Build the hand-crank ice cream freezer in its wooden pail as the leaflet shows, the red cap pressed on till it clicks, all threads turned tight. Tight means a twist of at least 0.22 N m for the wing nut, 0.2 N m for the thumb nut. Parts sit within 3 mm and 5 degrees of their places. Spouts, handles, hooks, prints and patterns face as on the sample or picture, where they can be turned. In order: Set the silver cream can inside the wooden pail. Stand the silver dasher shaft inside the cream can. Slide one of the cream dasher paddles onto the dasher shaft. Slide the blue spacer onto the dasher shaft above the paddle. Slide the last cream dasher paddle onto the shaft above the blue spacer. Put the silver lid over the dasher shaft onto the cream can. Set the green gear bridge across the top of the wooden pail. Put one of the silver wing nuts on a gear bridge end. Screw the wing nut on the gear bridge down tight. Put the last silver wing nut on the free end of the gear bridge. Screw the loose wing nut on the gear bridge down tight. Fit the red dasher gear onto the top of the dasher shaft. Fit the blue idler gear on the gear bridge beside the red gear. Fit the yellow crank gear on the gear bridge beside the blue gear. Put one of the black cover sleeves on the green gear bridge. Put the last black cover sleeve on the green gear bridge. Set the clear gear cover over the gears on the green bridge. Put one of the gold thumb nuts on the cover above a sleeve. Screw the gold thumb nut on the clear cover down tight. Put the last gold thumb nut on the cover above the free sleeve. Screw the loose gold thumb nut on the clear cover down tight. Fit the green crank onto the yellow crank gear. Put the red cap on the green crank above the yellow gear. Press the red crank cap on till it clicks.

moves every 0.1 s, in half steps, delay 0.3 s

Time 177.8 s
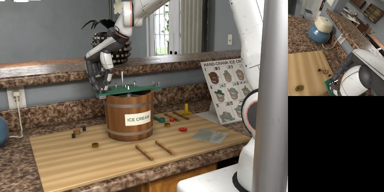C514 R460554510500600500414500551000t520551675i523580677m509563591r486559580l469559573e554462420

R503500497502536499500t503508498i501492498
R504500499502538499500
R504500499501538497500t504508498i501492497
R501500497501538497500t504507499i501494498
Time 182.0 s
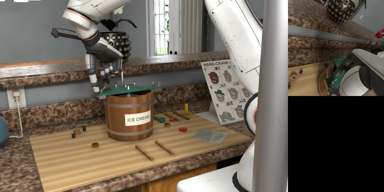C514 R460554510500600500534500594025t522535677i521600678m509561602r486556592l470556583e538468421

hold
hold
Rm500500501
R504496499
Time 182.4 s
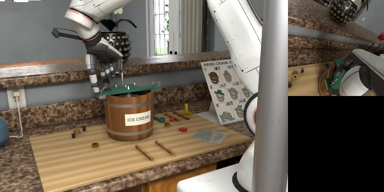C514 R460554510500600500534500594023t521536677i521598678m509562605r486557593l469556585e538468421

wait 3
R504490500
R504482499
R504468499
R504462499
R504466499
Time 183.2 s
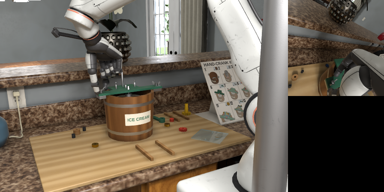C514 R460552510500600500534500594023t521535677i521598678m509562605r486557593l469556585e539467420

R504478499
R504488499
hold
hold
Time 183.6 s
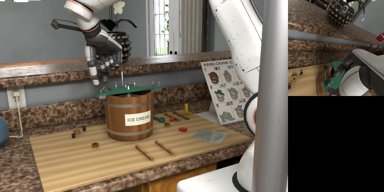C514 R460546510500600500534500594023t521535677i521598678m509562605r486557593l469556585e540467420

hold
Rt500499500i500502500
Rt500488502i499514502
Rt500471503i499532502
Rt500457500i500538500
Rt501466497i501534496
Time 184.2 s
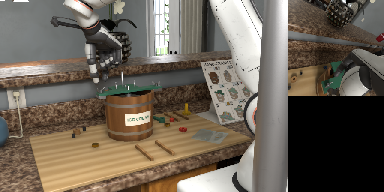C514 R460545510500600500534500594024t521535677i521599678m509562605r486557593l469556585e540467420

Rt500477496i501519496
hold
hold
Rt500499500
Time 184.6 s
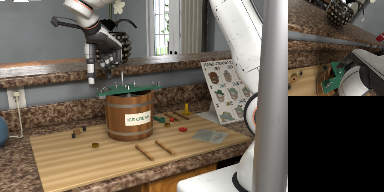C514 R460545510500600500534500594089t522492677i521644678m509562605r486557593l469556585e540467420

Rt500504502i500494502
R510498498t500510502i500488502
R518498497t500513501i500484501
R536498493502502499500t500512500i500489500
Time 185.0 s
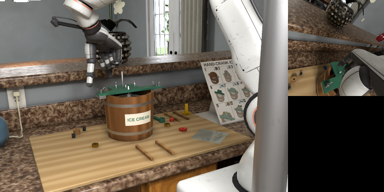C514 R460545510500600500534500594099t521485675i521648676m509562605r486557593l469556585e540467420

R554498490501504497500t500509499i500491499
R572500487503506497500t500510500i500489500
R584504489503506497500t500512500i500488500
R590508489503506497500t500512500i500487500
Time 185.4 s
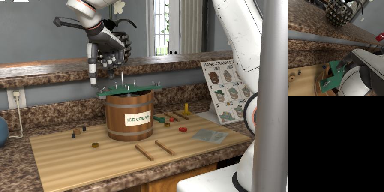C514 R465545509501600501535499594075t521500677i521631678m509562605r486557593l469556585e545464417

R591510493501506497500t500511500i500488493
R591514497501506497500t500509498i500488486
R590520500501504497500t500509492i502488480
R589528502501504497500t501510485i502492486
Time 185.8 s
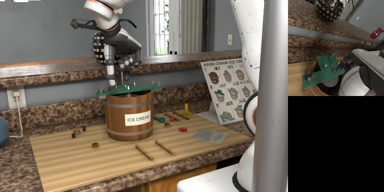C514 R486547507502600503539496592050t521515677i521612676m509562605r486557593l469556585e556460411

R583532504t500507486i501497493
R581538510t500504490i500499498
R578544513500502500500t501505492
R571550518500500500500t500503500i500497499m500500499l501500499
